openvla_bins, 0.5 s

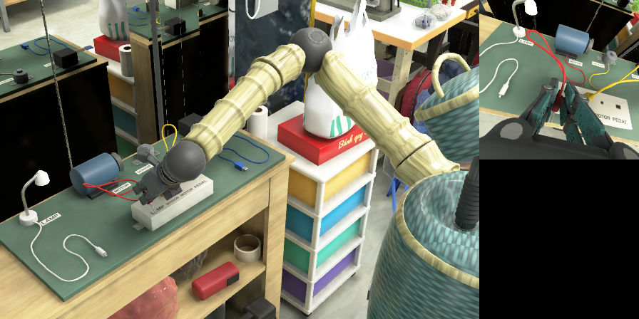R -228 79 1488, -49 33 81, 70 -41 59, 14. Base. Camera 1059, 1 -82 -58

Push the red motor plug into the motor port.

171 105 158 181 95 172 0 128 128 128
